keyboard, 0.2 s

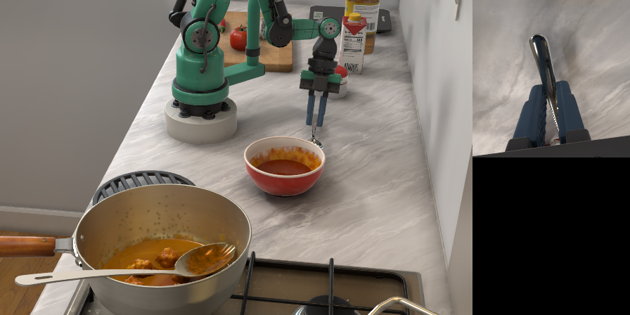R 163 675 1318, -11 94 -33, 99 7 -12, 10. Camera 1606, 1 50 87, 100 -1 0

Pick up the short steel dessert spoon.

> d2 r39 w1 e1 x10
